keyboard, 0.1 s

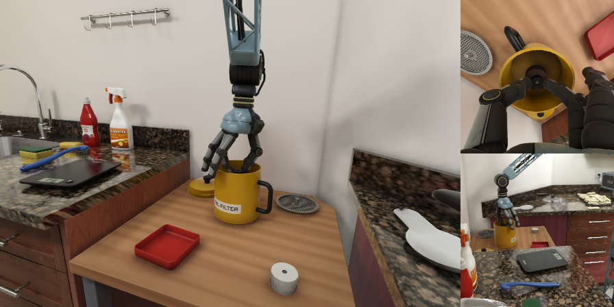R 30 210 664, -4 100 -2, -92 -4 -40, 21, tips 0 -23 176, 30 94 176, 0 21 178, -30 95 176. Camera 368, 1 25 97, 100 -3 0

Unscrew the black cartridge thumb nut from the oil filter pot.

> r1 w1 thumb 0 -1 1
